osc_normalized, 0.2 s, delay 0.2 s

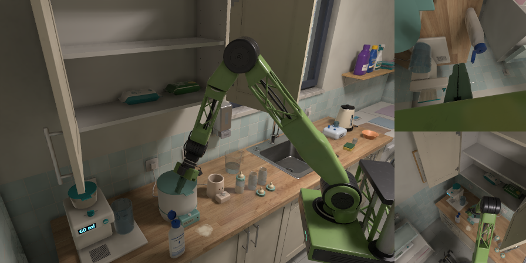R 752 74 269, 28 52 -81, -88 47 0, 0. Camera 433 984 1045, 21 -88 -43, -97 -23 0

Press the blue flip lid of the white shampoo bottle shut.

[0.086, 0.148, -0.128, 0.000, 0.000, 0.000, 0.99]
